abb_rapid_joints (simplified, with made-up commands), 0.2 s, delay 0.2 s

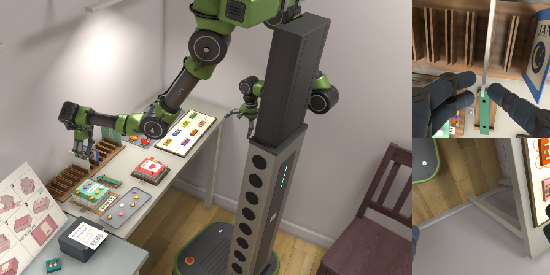R joints 0 -48 132 0 -100 0, 190 -221 129, 41 0 -91, 91 0 41, 126, tips 0 -75 146, 12 74 147, -12 74 147. L joints 27 21 70 33 -98 79, 546 412 116, -3 10 -99, 23 -97 -11, 12, tips 0 15 145, 12 -14 147, -12 -14 146. Torso joints 773. Base. Camera -586 1140 1179, 47 -66 -59, -78 -62 8
T_ROB_R: MoveAbsJ [-0.1,-47.9,131.8,-0.1,-99.9,0.1], v10, fine, tool0;
T_ROB_R: g_MoveTo 126.1;
T_ROB_R: Set_thumb [0.0,-74.9,145.6];
T_ROB_R: Set_index [11.5,73.7,146.7];
T_ROB_R: Set_middle [-11.5,73.7,146.7];
T_ROB_L: MoveAbsJ [27.4,21.0,69.8,33.0,-98.5,78.7], v10, fine, tool0;
T_ROB_L: g_MoveTo 11.7;
T_ROB_L: Set_thumb [0.0,15.2,145.0];
T_ROB_L: Set_index [11.5,-13.7,146.5];
T_ROB_L: Set_middle [-11.5,-13.6,146.4];
Set_torso [773.4];
Set_base [0.0,0.0,0.0];

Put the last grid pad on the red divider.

T_ROB_R: Set_index [11.5,73.6,146.8];
T_ROB_R: Set_middle [-11.5,73.6,146.8];
T_ROB_L: MoveAbsJ [27.3,21.2,67.1,32.9,-96.4,77.5], v60, fine, tool0;
T_ROB_L: g_MoveTo 11.4;
T_ROB_L: Set_thumb [0.0,14.4,145.0];
T_ROB_L: Set_index [11.5,-13.8,146.5];
T_ROB_L: Set_middle [-11.5,-12.9,146.3];
